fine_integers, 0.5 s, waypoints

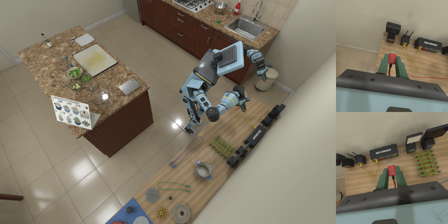R 489 -217 378, 59 -16 -79, -26 -96 -1, 20. L 547 239 377, 64 -16 -75, -25 -97 -1, 20. Base. Camera 352 -1237 1643, -29 43 -85, 85 53 -2
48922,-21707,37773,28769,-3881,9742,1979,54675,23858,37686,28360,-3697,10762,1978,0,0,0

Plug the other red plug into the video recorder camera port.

55736,-15834,19459,28960,-3670,9425,16,63158,21860,19349,28571,-3578,10372,14,-1,-6,-1
